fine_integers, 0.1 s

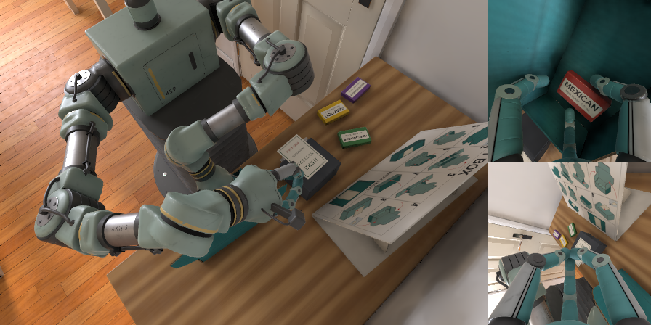R 572 -29 283, 8 83 -55, -6 -55 -83, 0, tips 0 -7 146, 6 5 147, -7 5 146. L 471 -122 34, 51 6 -86, -52 -77 -37, 73, tips 0 44 146, 38 -22 146, -39 -22 147. Base. Camera 695 -210 804, -36 23 -90, 65 75 -7
57197,-2858,28284,-21565,1041,-502,0,0,-695,14627,597,459,14667,-728,492,14644,47063,-12245,3430,-26607,9350,-7032,7272,0,4427,14640,3820,-2210,14631,-3865,-2241,14694,0,0,0

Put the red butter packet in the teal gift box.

57205,-2889,28283,-21574,1044,-498,0,0,-334,14479,171,231,14418,-353,304,14467,46466,-12148,7332,-26665,9229,-7016,7321,0,4567,14652,3755,-2169,14669,-3859,-2252,14688,2,6,1
